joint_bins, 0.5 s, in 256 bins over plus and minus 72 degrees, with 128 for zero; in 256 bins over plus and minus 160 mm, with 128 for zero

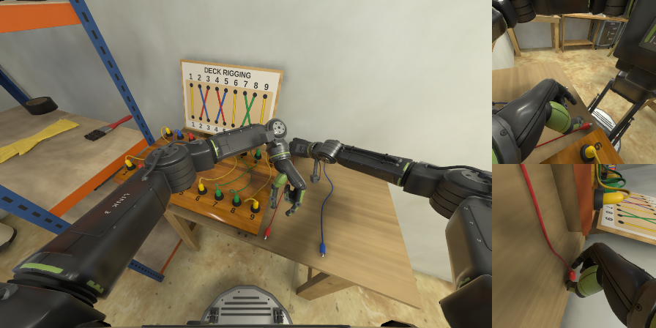R joints 77 45 -98 80 54 -19 -24, 665 -230 12, 65 -26 -72, 38 93 0, 15, tips 14 26 125, 15 68 125, 6 43 74, -10 40 66, -22 39 60. L joints 80 -7 -87 54 132 -98 -42, 336 -102 106, -59 34 -73, 50 87 0, 15, tips 15 -25 124, 15 -68 125, 7 -43 74, -10 -40 67, -21 -39 60. Torso joints 415. Base. Head 0 46. Camera 104 -2 525, 69 0 -72, 0 -100 0

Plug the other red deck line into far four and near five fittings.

130 128 125 127 133 130 124 3 128 135 128 129 121 128 128 128 128 128 128 128 128 128 128 128 128 128 128 128 128 128 41 128 128 128 128 128 128 128 128 128 128 128 128 128 128 128 128 128 128 128 128 128
